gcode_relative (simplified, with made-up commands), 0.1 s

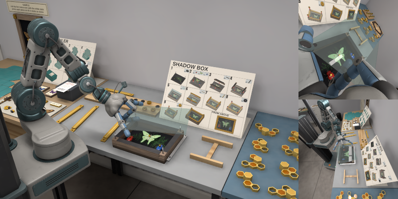R 415 -104 126, 45 -66 -60, -83 -55 -2, 160, tips 0 -119 141, -23 0 98, 0 126 136, 3 0 147. Base. Camera -344 -940 846, 62 62 -48, 69 -72 -4

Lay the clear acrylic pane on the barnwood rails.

G91 G1 X0.6 Y10.4 Z0.9 A-0.3 B0.5 C-3.0 S160.4
